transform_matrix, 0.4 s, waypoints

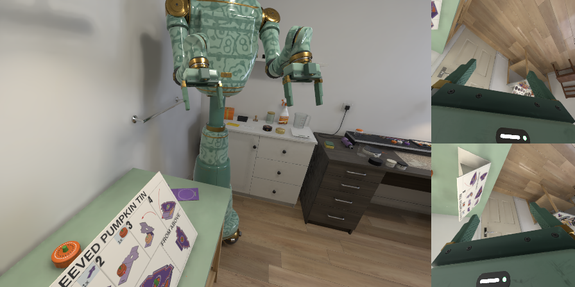R 508 -176 487, 49 9 -87, -18 98 0, 110. L 597 143 527, 47 6 -88, -10 100 1, 110. Base. Camera 1145 -296 657, -87 23 -43, 22 97 7
right matrix: -0.855 -0.182 0.486 0.508 -0.157 0.983 0.091 -0.176 -0.494 0.002 -0.869 0.487; gripper: 0.110
left matrix: -0.880 -0.096 0.465 0.597 -0.079 0.995 0.055 0.143 -0.468 0.012 -0.883 0.527; gripper: 0.110
base: 0.000 0.000 0.000

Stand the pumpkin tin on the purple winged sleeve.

right matrix: -0.855 -0.182 0.486 0.508 -0.157 0.983 0.091 -0.175 -0.494 0.001 -0.869 0.487
left matrix: -0.880 -0.096 0.465 0.598 -0.080 0.995 0.055 0.144 -0.468 0.011 -0.884 0.527
base: -0.004 -0.019 0.036
